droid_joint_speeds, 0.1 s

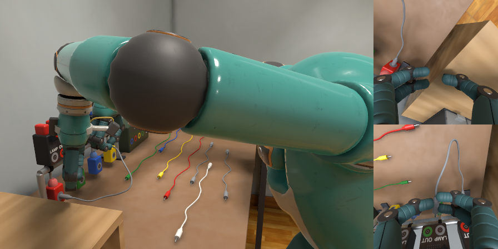R joints 120 51 -68 94 90 -98 4, 549 -78 144, 12 -4 -99, 40 91 1, 3, tips 0 -11 129, 12 8 129, -12 10 130. L joints 129 55 -85 91 97 -85 -10, 578 102 138, 14 2 -99, -27 96 -2, 19, tips 0 19 130, 12 -18 130, -12 -18 130. Torso joints 344. Base. Camera 368 627 414, -3 -96 -29, -100 3 0

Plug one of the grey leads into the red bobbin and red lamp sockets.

[0.21, -0.63, 0.03, -0.86, 0.00, -0.07, -0.60, 1.00, 0.000, 0.000, 0.000, 0.000, 0.000, 0.000, 0.000, 0.000, 0.000, 0.11, 0.33, 0.02, 0.26, 0.06, -0.21, 0.62, 0.85, 0.000, 0.000, 0.000, 0.000, 0.000, 0.000, 0.000, 0.000, 0.000, 0.000, 0.000, 0.000, 0.00]
